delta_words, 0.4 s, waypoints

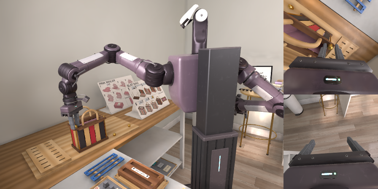R 710 547 1197, 48 73 49, 71 0 -70, 110. L -367 373 788, 0 100 0, -26 0 -96, 27. Base. Camera 542, -2 27 96, 100 6 0

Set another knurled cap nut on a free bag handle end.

R right 1 tipaway 0 L up 17 away 1 tipaway 0 close 1 B500500500
